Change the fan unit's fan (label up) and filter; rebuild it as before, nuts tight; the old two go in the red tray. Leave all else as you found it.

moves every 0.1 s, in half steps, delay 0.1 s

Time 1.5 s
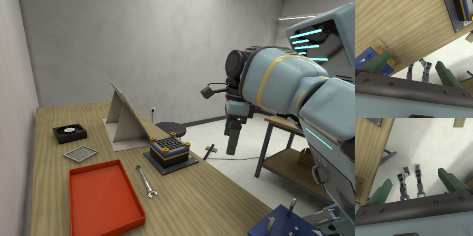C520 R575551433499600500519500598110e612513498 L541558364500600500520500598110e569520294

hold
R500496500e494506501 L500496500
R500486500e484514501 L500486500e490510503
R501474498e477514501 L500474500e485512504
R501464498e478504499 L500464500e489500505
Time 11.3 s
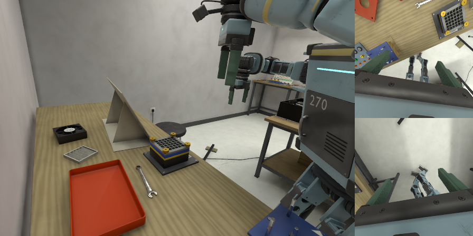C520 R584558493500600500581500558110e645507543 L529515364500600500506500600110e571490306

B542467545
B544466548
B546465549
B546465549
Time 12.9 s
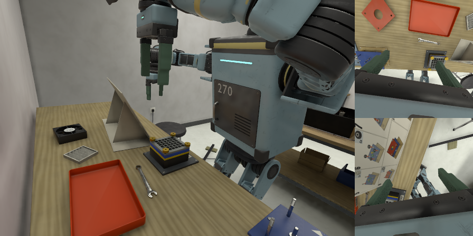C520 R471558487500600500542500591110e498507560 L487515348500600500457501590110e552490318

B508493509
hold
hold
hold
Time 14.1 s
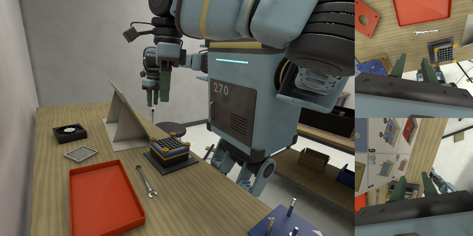C520 R473564463500600500552500585036e474508542 L494531364500600499491501600037e553489317

R523528398499518502500 L536572576503550500500e480534507
R518530397499518502500 L536570576502548501500
R513532398500518500500 L537570574500548500500
R509534400500516500500 L536572573501548498500
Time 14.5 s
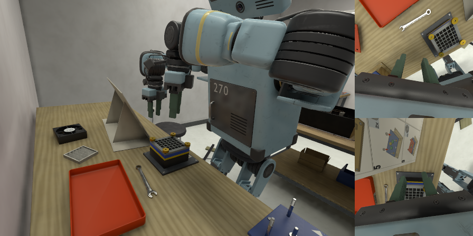C520 R478571437500600501565499576036e461513512 L503548382499600499533501595037e547498319

R503532411499514502500 L536572573501548498500
R502526427499512502500 L536570573500548500500
R502518450497510500500e498506452 L537570574500548500500
R503510472 L536570573500548500500
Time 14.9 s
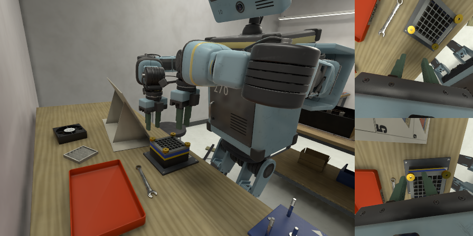C520 R479577421500600500572500569036e460517495 L511564398500600500565500576037e539507327

R500504490500502500500 L532564568500544500500
L529554558500538500500
L521540543500526500500
R500500500 L513526527500516500500
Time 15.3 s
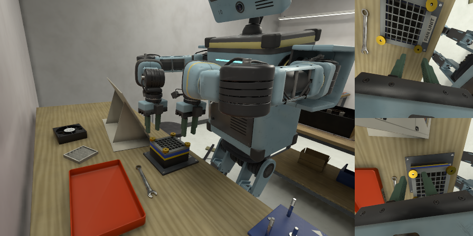C520 R479577419500600500573500569036e460517493 L517575410500600500582500557037e533513334

L505512511501508498500
hold
hold
hold
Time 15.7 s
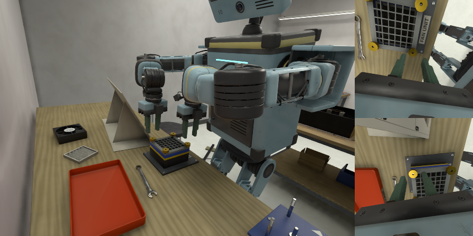C520 R479577419500600500573500569036e460517494 L518578413500600500585500552037e531515337

R501504498 L500504500
R500512497499500502500 L499512502
R501522496 L497524500502498501500
R502530494497498500500 L496532499
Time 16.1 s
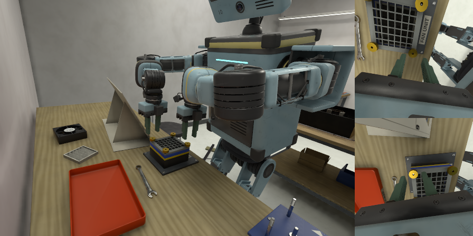C520 R479579419499600500573501569036e460518493 L518579413500600500585500552037e531516337

R502532494 L496534499
R502530497499500502500 L496532499
R501522498 L497524500
R501514498 L500514500
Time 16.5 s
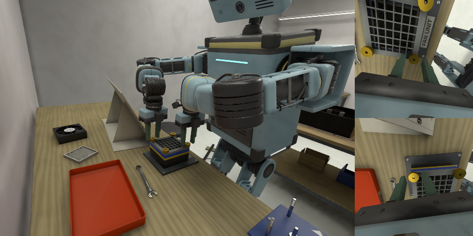C520 R479586418499600499572502569036e461522492 L517587413500600501585500553037e532521337

L500506500
R500502500
hold
hold
R500500500500454500480 L500500500500454500479
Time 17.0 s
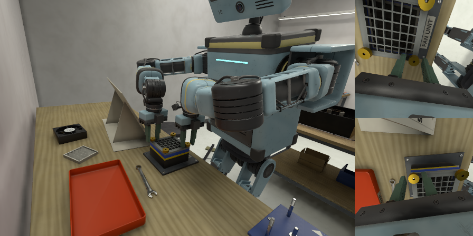C520 R479587418499600499572502569036e461522492 L517588413500600501585500553037e532521337

R500500500500410500500e497486498 L500500500500410500500
R500500500500394500500 L500500500500394500500
R500500500502394501500 L500500500500394500500
R500500500500392503500e498484496 L500500500500394500500
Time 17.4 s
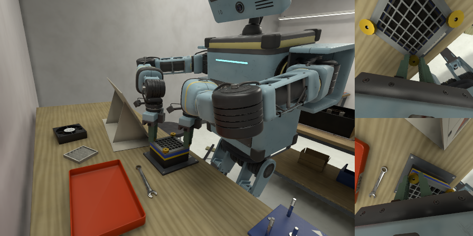C520 R479587418499600499518502598022e460520492 L517588413500600501537500593023e533525337

R500500500500392500500 L500500500500392500500
R500500500500392500490 L500500500500392500500
R500500500502392501500e499484494 L500500500500392500490
R500500500502392501500 L500500500500392500500
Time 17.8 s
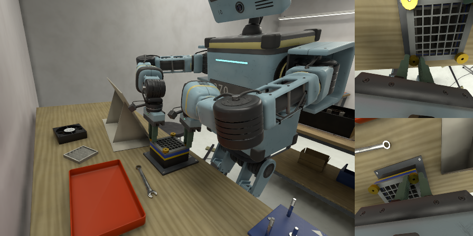C520 R479587418499600498441501581022e460518492 L517588413500600500459499591022e534530337

R500500500502392501500 L500500500500392500500
R500500500502394501500e499486494 L500500500500392500500
R501500498500392503500 L500500500500392500500
R501500498500392503500 L500500500500394500500
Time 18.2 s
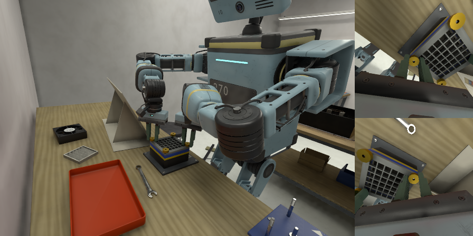C520 R479587418499600499401499513022e460515491 L517588413500600500405500533022e536536338

R501500498500394500500 L500500500500394500500
R501500498500394500500e500486497 L500500500500392500500
R501500498500392500500 L500500500500392500500
R501500498502392501500 L500500500500394500500
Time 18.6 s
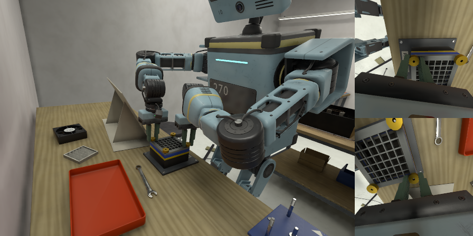C520 R479587418499600499422498438022e460513490 L517588413500600500411500454022e539543339

R501500498500392503500e499488494 L500500500500394500500
R503500500500394500500 L500500500500394500500
R503500500500396500500 L500500500500396500500e510526510
R503500500500398500500 L500500500500398500500e506512505
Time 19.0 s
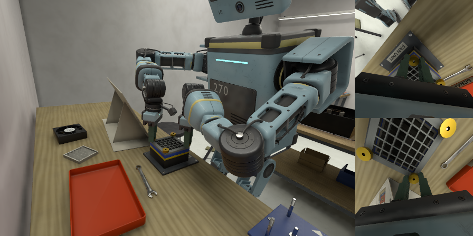C520 R479587418499600499490499401022e460510489 L517588413500600500470500405022e541550341

R503500500500398500500 L500500500500398500500e498496499
R502500501502398501500 L500500500500398500500e498498499
R502500501502398501500 L500500500500398500500e497496498
R502500501502396501500 L500500500500398500500
